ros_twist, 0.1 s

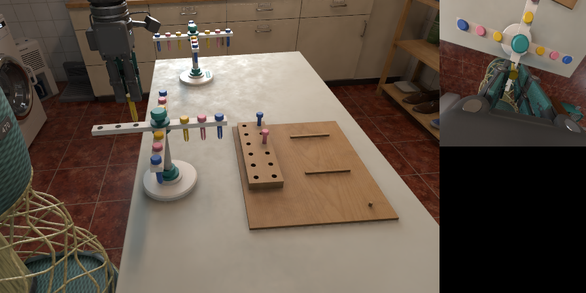R 483 -1 270, 0 0 -100, 0 -100 0, 17. Base. Camera 624 -602 573, 6 78 -62, 99 -10 -2

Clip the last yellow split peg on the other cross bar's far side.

twist: {linear: {x: 0.001, y: -0.001, z: -0.009}, angular: {x: 0.00, y: 0.00, z: 0.00}}
gripper: {position: 0.000}
cmd_vel: {linear: {x: 0.000, y: 0.000}, angular: {z: 0.00}}
